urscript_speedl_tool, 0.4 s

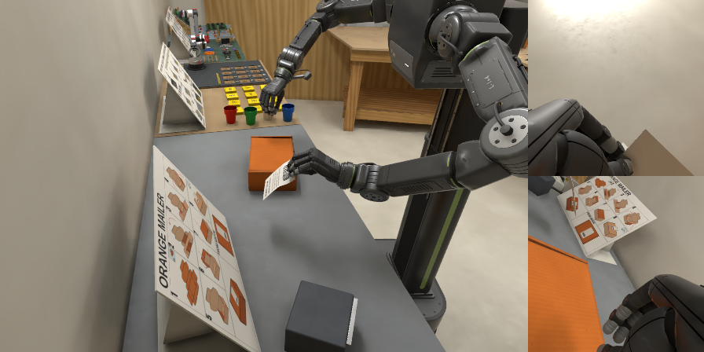R 29 499 1117, -12 98 -17, -57 -21 -79, 10, tips 13 28 104, 18 50 105, 3 50 105, -10 51 102, -23 53 92. L 67 468 712, -85 47 22, 45 88 -12, 0, tips 14 -35 103, 16 -43 106, 4 -42 103, -10 -37 101, -23 -40 92. Base. Camera 1463, 0 57 82, 100 1 0

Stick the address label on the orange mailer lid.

speedl(in_tool([0.003, 0.002, -0.001, 0.00, 0.00, 0.00]), a=5) # right
rq_move(223) # right
set_thumb([0.000, 0.000, 0.000]) # right
set_index([0.000, 0.000, 0.000]) # right
set_middle([0.000, 0.000, 0.000]) # right
set_ring([0.000, 0.000, 0.000]) # right
set_little([0.000, 0.000, 0.000]) # right
speedl(in_tool([-0.003, 0.001, -0.001, 0.00, 0.00, 0.00]), a=5) # left
rq_move(254) # left
set_thumb([0.000, 0.000, 0.000]) # left
set_index([0.000, 0.000, 0.000]) # left
set_middle([0.000, 0.000, 0.000]) # left
set_ring([0.000, 0.000, 0.000]) # left
set_little([0.000, 0.000, 0.000]) # left
set_base([0.013, -0.026, 0.004])
